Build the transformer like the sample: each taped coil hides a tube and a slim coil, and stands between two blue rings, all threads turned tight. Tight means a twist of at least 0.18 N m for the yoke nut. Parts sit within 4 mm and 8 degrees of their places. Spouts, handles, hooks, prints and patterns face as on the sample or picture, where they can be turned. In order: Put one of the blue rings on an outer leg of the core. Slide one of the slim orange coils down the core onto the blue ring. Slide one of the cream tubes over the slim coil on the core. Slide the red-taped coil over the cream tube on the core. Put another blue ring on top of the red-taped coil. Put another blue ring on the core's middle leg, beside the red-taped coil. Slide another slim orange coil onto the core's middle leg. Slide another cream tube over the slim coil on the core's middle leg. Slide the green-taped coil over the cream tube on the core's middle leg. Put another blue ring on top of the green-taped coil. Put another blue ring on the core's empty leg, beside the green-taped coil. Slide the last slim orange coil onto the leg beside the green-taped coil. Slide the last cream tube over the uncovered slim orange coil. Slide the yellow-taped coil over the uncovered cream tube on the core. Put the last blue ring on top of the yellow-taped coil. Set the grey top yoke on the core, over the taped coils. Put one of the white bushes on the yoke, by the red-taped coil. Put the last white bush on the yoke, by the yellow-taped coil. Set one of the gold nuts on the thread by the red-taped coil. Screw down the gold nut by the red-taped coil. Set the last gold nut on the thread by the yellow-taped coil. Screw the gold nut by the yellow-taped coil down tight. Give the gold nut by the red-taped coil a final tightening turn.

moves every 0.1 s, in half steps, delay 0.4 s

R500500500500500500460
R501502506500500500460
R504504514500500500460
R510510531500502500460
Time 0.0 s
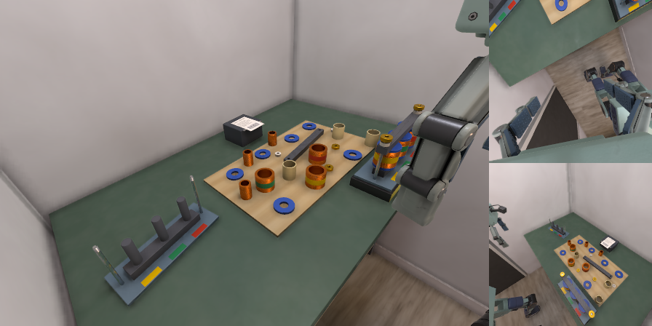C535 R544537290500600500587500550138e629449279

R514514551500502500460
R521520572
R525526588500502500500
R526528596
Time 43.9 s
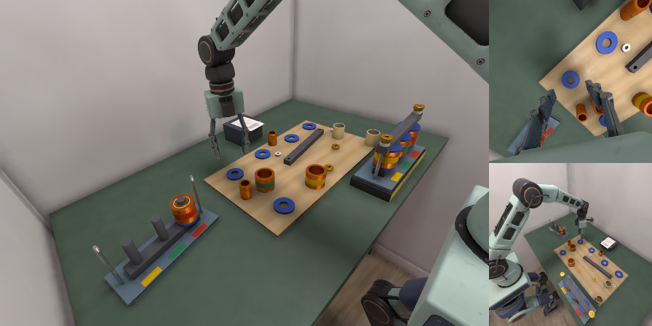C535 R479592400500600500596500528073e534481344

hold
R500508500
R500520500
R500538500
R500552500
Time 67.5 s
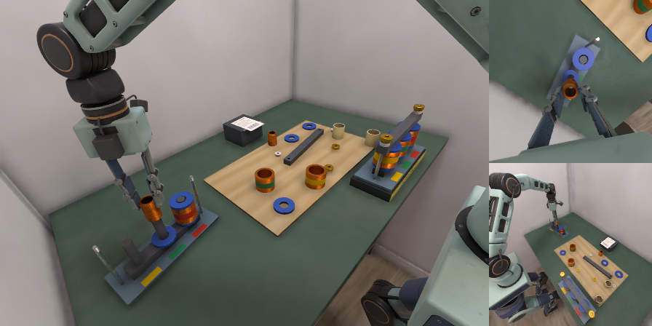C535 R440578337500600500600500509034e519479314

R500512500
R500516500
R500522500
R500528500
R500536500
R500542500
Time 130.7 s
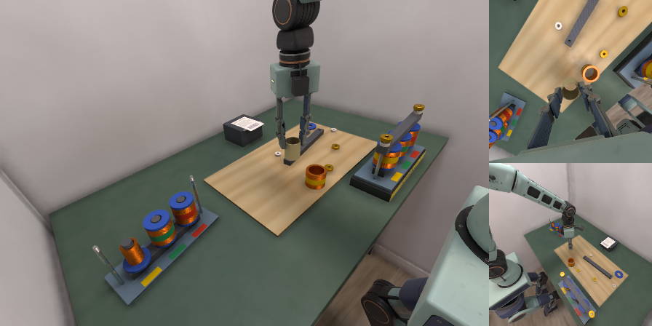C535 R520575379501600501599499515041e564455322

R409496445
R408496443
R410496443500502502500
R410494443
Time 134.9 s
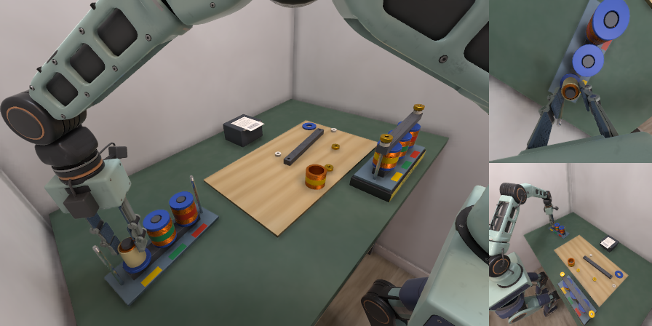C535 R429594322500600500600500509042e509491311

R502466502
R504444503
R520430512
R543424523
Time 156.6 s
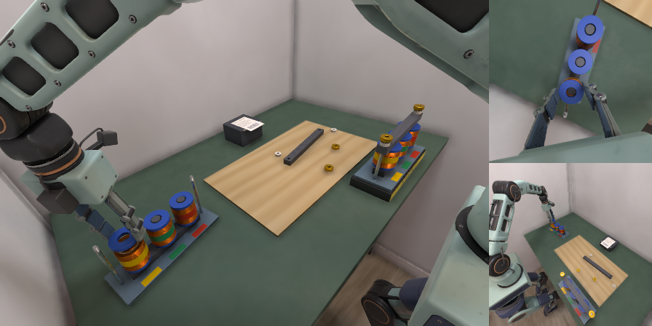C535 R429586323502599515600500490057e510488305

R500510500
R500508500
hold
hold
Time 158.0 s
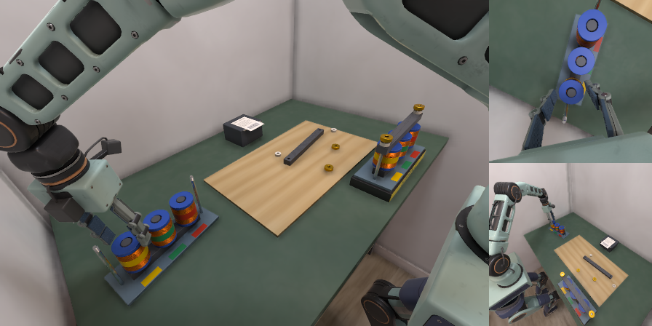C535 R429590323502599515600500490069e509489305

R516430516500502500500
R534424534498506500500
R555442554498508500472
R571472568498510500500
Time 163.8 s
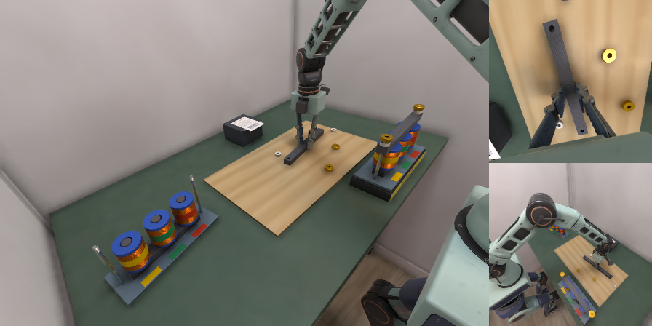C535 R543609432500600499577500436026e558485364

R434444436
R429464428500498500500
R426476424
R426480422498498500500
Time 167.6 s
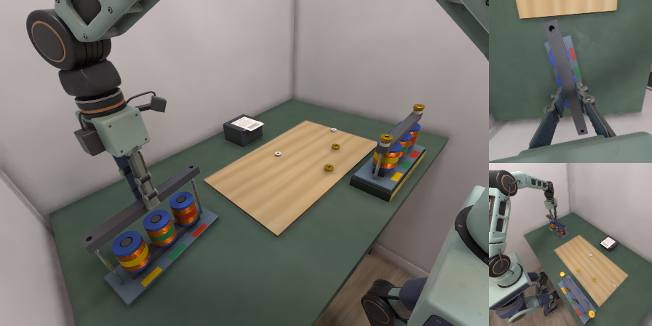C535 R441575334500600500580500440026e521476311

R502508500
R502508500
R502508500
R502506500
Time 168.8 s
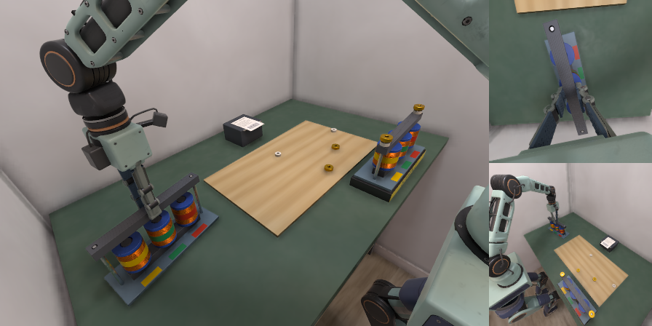C535 R439582336500600500580500440026e517480313

hold
R502492500
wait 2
R502498500
R502504500
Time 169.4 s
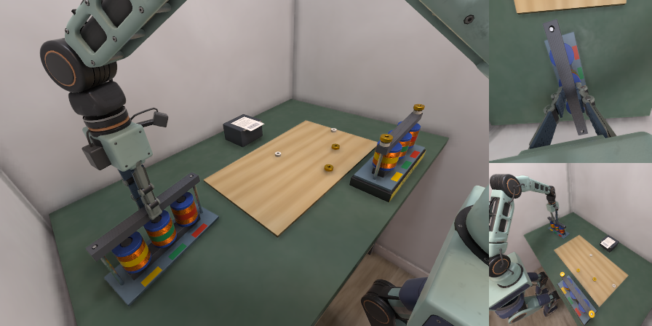C535 R439582336500600500580500440026e518480312

R502510500
R500514498
R500512498
R502506500
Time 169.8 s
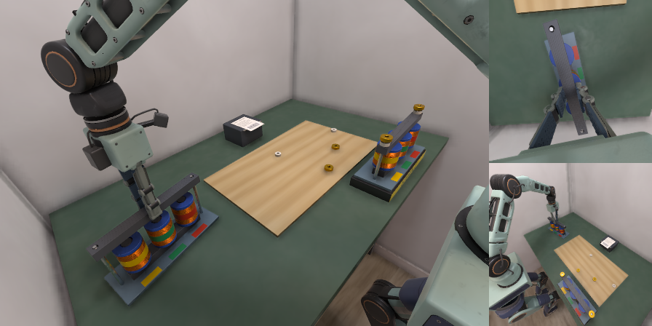C535 R440583336500600500580500440026e518480313

hold
hold
hold
R502500500500500500510
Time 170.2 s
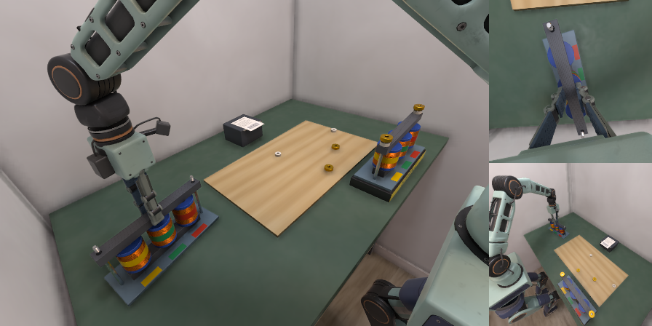C535 R439587336500600500580500440026e516482313

hold
hold
hold
hold
R500492500
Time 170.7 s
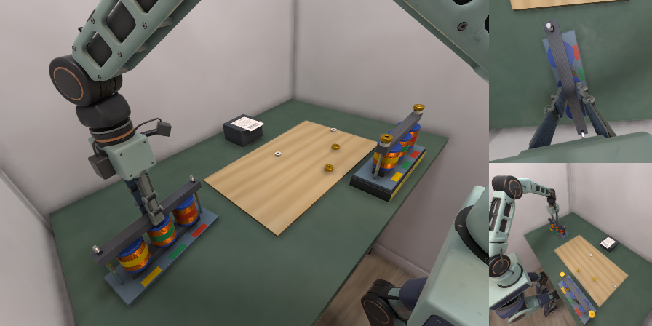C535 R440587336500600500580500440028e517482313

R500478500
R502456502
R507440507
R524434529500496500500
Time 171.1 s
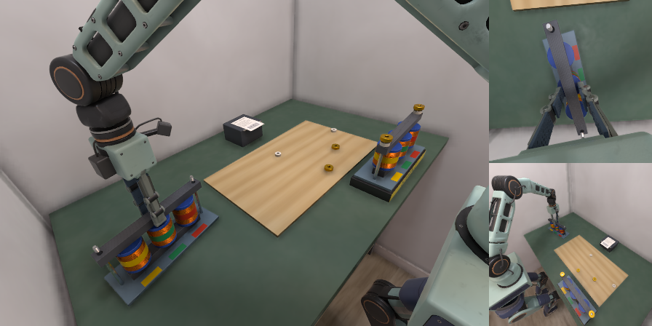C535 R440587336500600500580500440036e517482313

R545442551500494500500
R561470569500492500500
R568500576500490500500
R570516580500488498500
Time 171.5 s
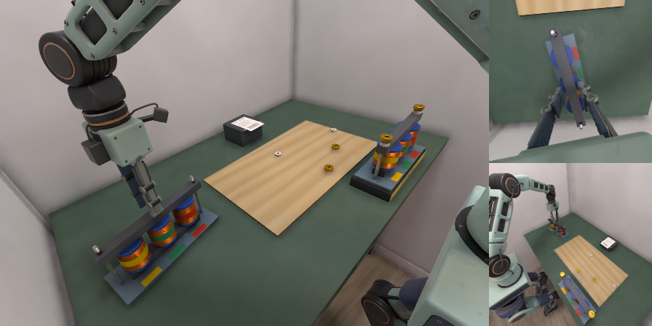C535 R440578336500600500580500440036e519478312

R570516580500488498500
R570516580500490500500
R570518580500490500500e533490540
R570518580500490498500
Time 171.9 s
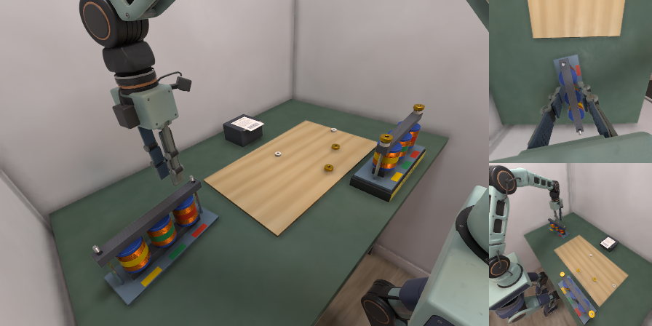C535 R453571350499600500584501445036e528471317

R570516580500490498500
R570518578502488500500
R570518580502488500500
R570516580500490500500
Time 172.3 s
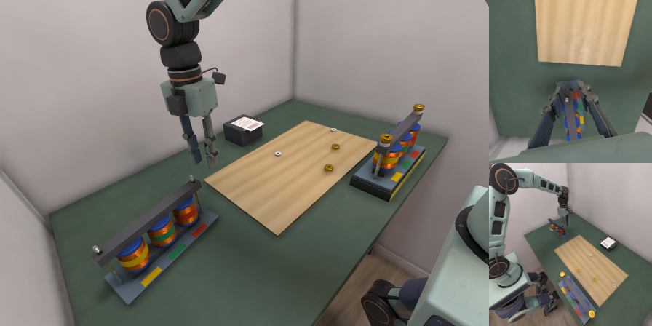C535 R468575368499600500588500453036e536468325

R571516582500490500500
R570518578500490500500
R570518578502490500500
R568518578502488500500
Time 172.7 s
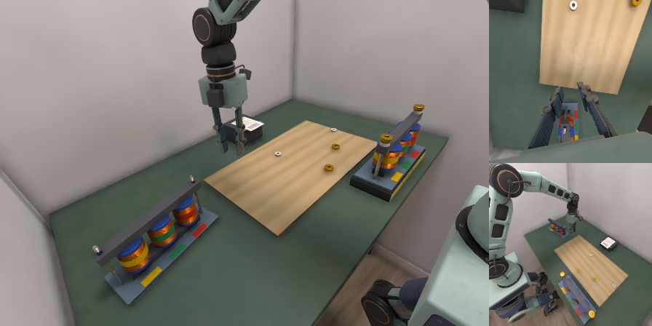C535 R484579385500600500592500461036e541468333

R570520578500488500500
R568532576500490500500
R561542567502492500500
R542552549502494498500
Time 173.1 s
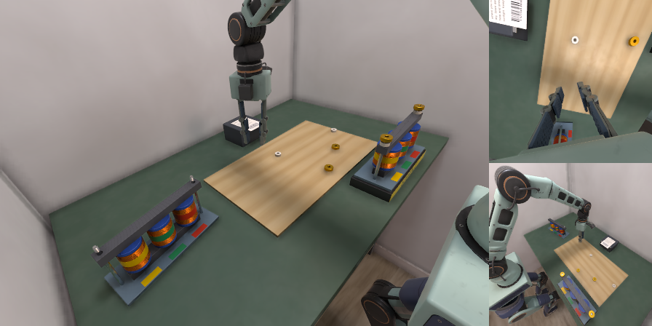C535 R500583403500600500595500468036e547471342

R524554529
R510544513502498500500
R504528503
R500514500
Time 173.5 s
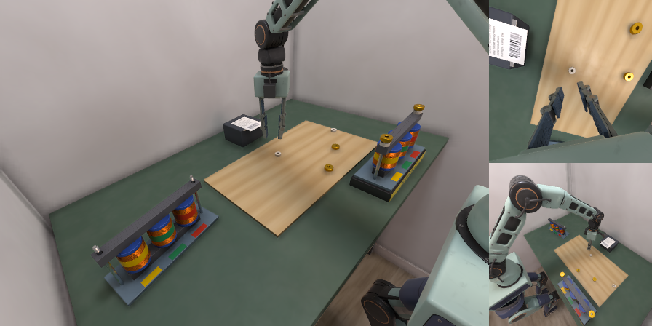C535 R514590420499600499597500476036e551477353

hold
hold
hold
R500508500
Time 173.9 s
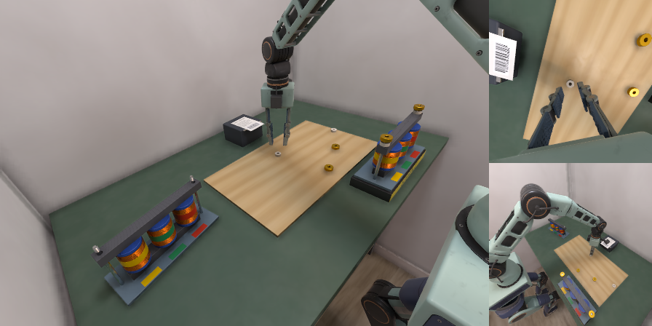C535 R518599424500600500597500478036e551482358

R500520500
R500534498
R500542498
R500538500
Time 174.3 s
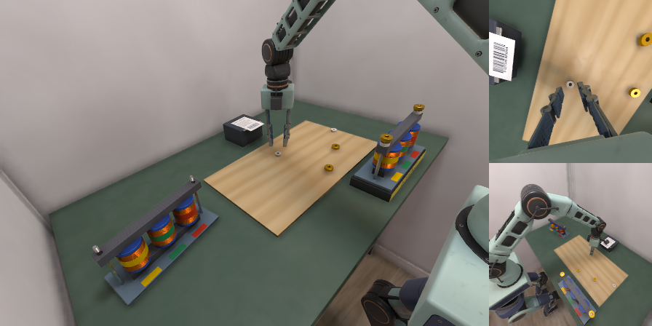C535 R518600424500600500597500478036e551482358

R500522500
R500510500
hold
hold
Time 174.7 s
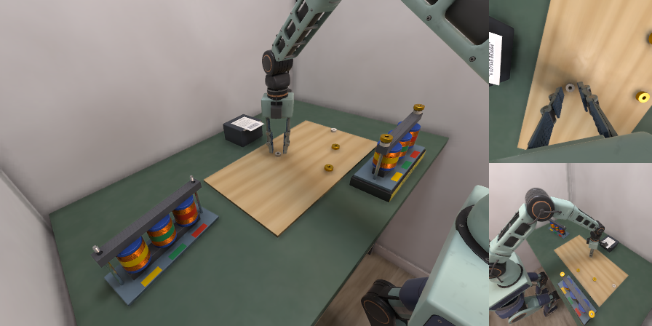C535 R518608423500600500597500478036e550485360

R500500500500500500480
hold
hold
hold
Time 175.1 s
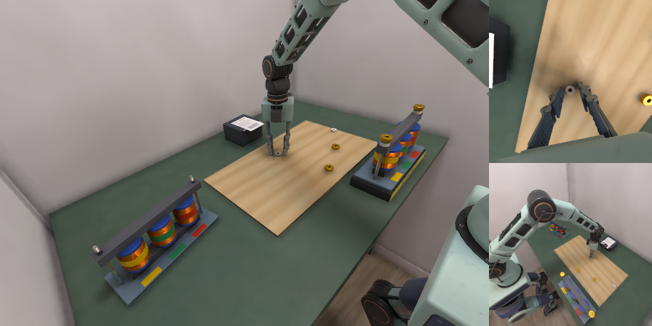C535 R518610424500600500597500478036e549487361

R500498500
R500490500
R500478500
R498458498
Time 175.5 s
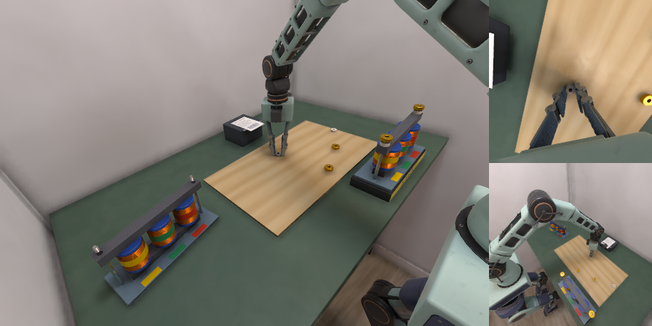C535 R518610424500600500597500478021e549487361

R495440495
R486424486498498500500
R474416473
R458422457500496498500
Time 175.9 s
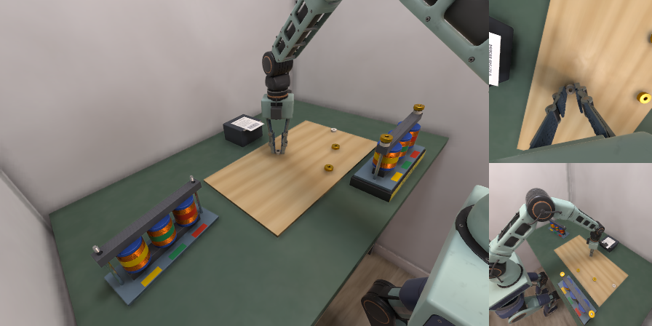C535 R518606424500600500597500478021e550486360

R447438442500492498500
R437454433500492500500e493472459
R433466428498492500500
R431472428498492500500
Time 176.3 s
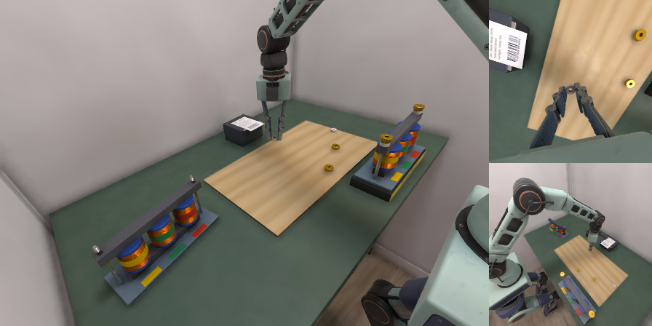C535 R513589419500600500598500479021e551478354

R430474426498492500500
R430472426500492500500
R430472426500492500500
R430474426500492500500
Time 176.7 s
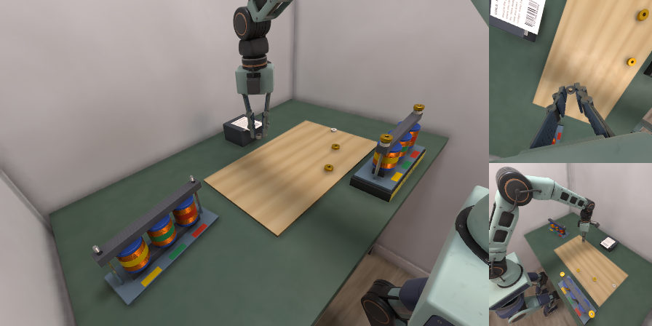C535 R499580404500600500599500485021e549471344

R430474426498492500500
R430472426498492500500
R430474426500490500500
R433476428500490500500
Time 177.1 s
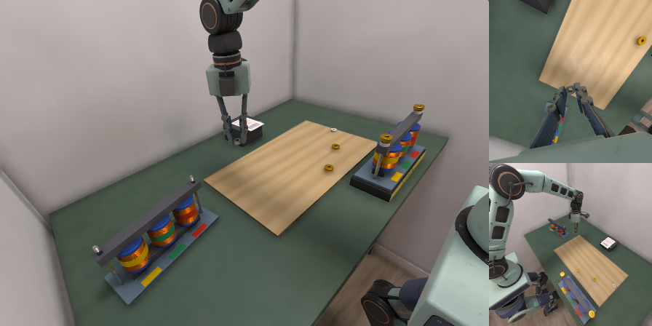C535 R484574388500600500600500491021e544468336

R437480431500492500500
R449492444498494502500
R461502460498496502500
R479512480
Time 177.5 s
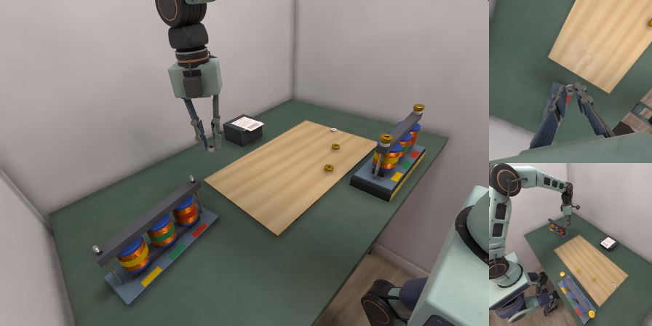C535 R469568371501600500600499498021e539468329

R493516493
R500512500
hold
hold
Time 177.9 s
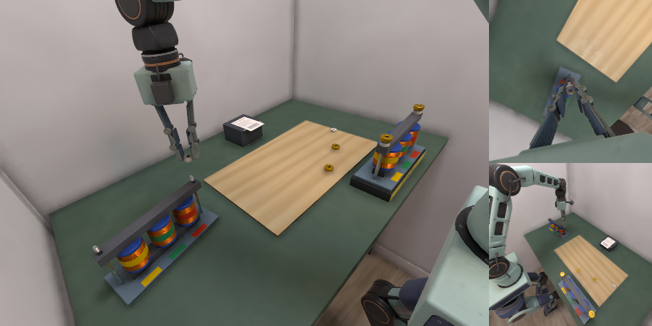C535 R458566360500600500600500502021e534470325

hold
hold
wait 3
R500508502
R498516502
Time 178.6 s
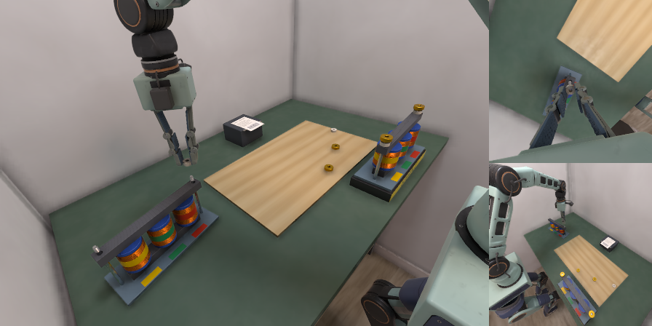C535 R458569360500600500600500502021e533470325

R498528500
R500534500
R500534500
R500526500
R500520500
R500518500
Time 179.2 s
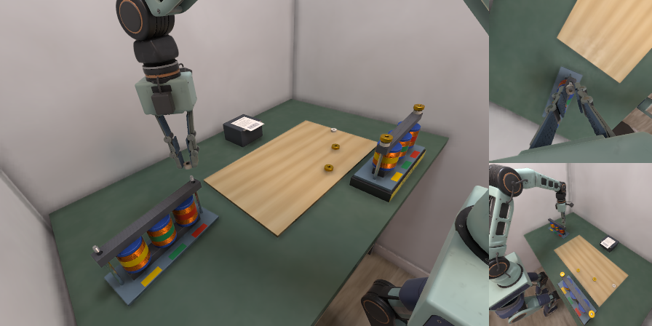C535 R458572360500600500600500502021e532471326

R500518500
R500518500
R500516500
R500514500
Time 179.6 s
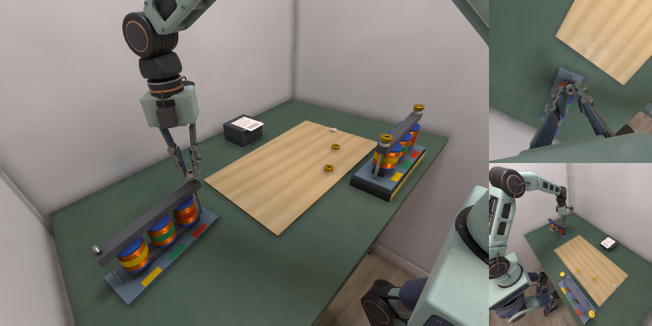C535 R458578360500600500600500502021e530473327

hold
hold
R500502500500500500511
hold
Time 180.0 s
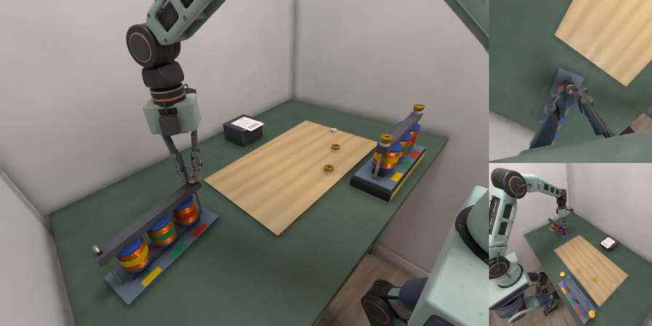C535 R458582360500600500600500502021e529474327

R500502500
hold
R500498500
R500490500
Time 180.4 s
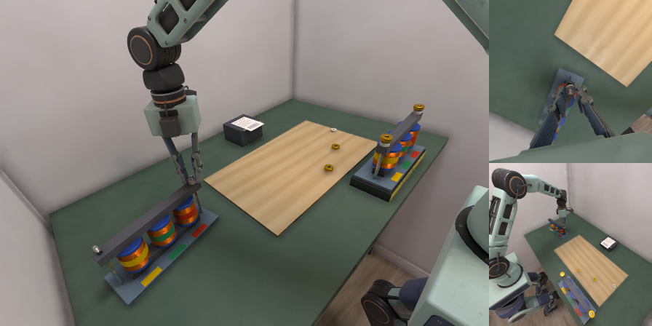C535 R458583360500600500600500502023e529475327

R500476500
R502454504
R509438509
R531436526500498500500
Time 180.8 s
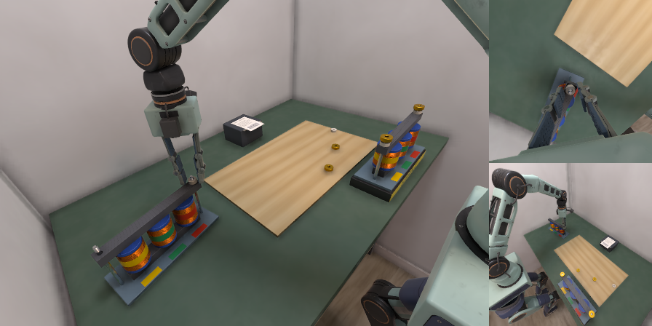C535 R458583360500600500600500502033e529475327

R554444546500496500504
R572472560
R579500565500498498500
R581514567500496498500
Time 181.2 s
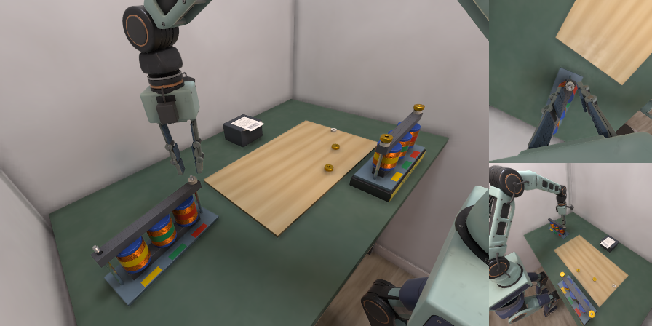C535 R459574361500600500600500502033e532471326

R583518568
R585516570500496500500
R583516570e536496530
R583516570502496500500
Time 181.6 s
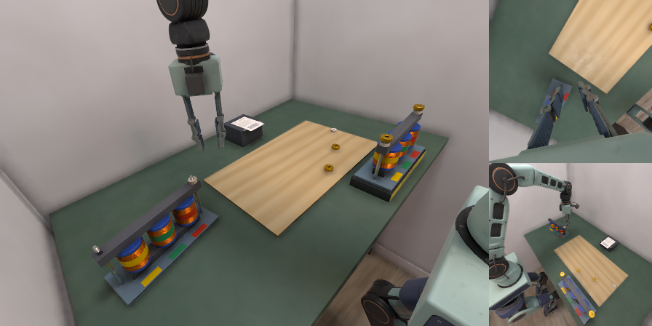C535 R473567373500600500600500504037e542466328

R581518569
R581516569500496498500
R583518568500496498500
R583516570
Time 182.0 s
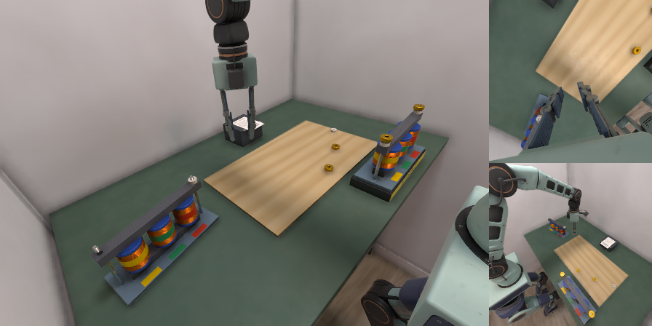C535 R492571389499600500600501507037e550464334

R583514568500496500500
R581516569
R583518568502496500500
R583518570
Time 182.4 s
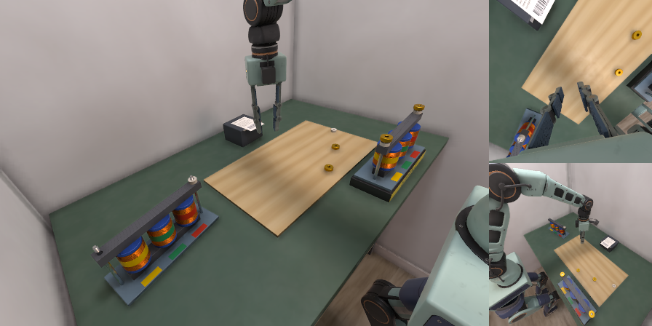C535 R510574404500600500599500510037e556465340

R583516568502496500500
R583516568
R583516568500498500500
R583516570500496500500
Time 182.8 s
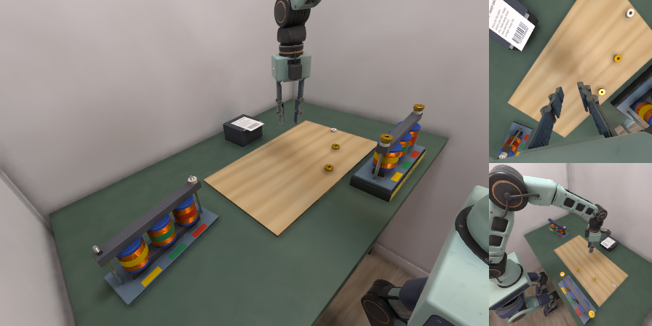C535 R528578419500600500599500513037e562469349

R581518569
R581518569502496498500
R581520569
R579530565502496500500
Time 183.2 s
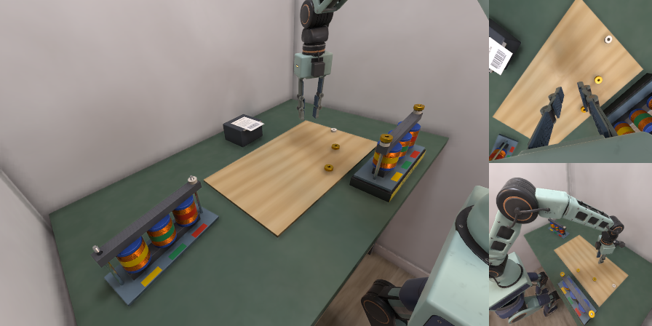C535 R547582434499600500599501515037e568475358

R572542560
R552552544502498500500
R529556527
R512544513
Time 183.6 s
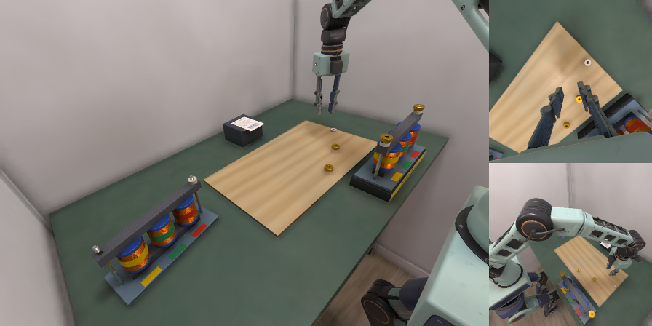C535 R565586450500600499598500518037e576485369

R504528503
R500514500
hold
hold
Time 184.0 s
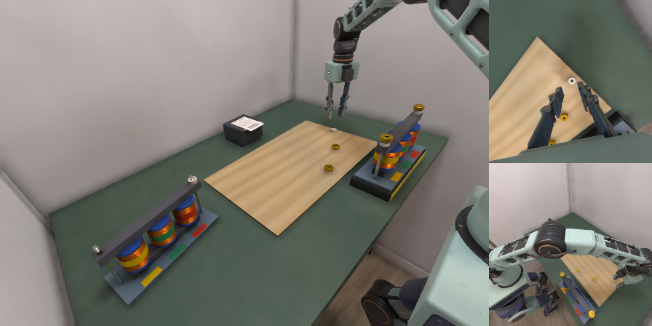C535 R577596459500600499598500520037e581498377

hold
R502508500
R502520500
R502534500
